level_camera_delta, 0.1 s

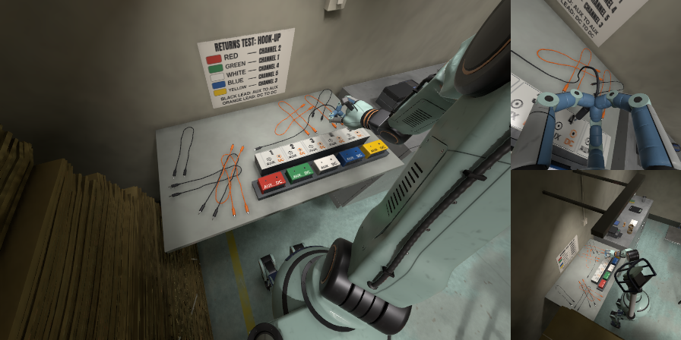R 314 437 547, -26 48 84, 87 -26 42, 0, tips 0 -11 133, 5 3 132, -5 3 132. Base. Camera 1503, 0 85 53, 100 0 0

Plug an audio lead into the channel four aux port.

R513526499500488513500t500508494i491495493m508495494 B500500500
